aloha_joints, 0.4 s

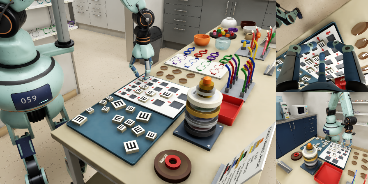R joints -63 40 104 -13 34 27, 204 448 44, 0 0 -100, 69 73 0, 34, tips 0 -25 146, 21 12 146, -22 13 147. Torso joints 275. Base. Camera 905 -59 485, -70 48 -52, 57 82 -2
[-1.095, 0.697, 1.809, -0.222, 0.588, 0.465, 0.24, 0.000, -0.025, 0.146, 0.021, 0.012, 0.146, -0.022, 0.013, 0.147, 0.275, 0.000, 0.000, 0.000]

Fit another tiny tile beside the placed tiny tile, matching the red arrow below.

[-1.038, 0.599, 1.938, -0.230, 0.550, 0.269, 0.18, 0.000, -0.023, 0.146, 0.019, 0.011, 0.145, -0.018, 0.011, 0.146, 0.275, 0.000, 0.000, 0.000]
